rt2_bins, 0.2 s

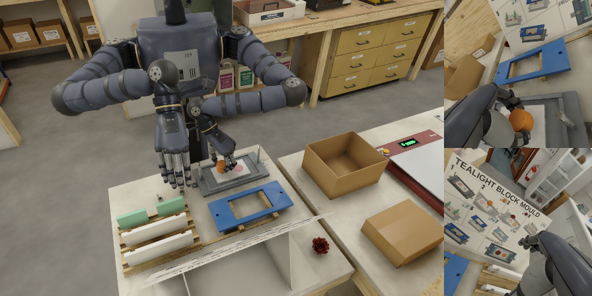R 609 -33 281, 0 0 -100, 100 0 0, 96, tips 15 -12 123, 21 106 124, 4 106 125, -13 107 122, -28 104 102. L 417 89 62, -1 1 -100, -75 -67 0, 32, tips 16 -22 124, 23 -68 125, 6 -69 125, -10 -43 56, -22 -42 51. Base. Camera 1110 -3 774, -74 10 -67, 17 98 -4

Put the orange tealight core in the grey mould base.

0 128 128 128 128 128 128 0 128 128 128 128 128 128 128 128 128 128 128 128 128 128 128 128 128 122 128 128 128 210 127 128 127 128 128 128 128 128 128 128 128 128 128 128 128 128 128 128
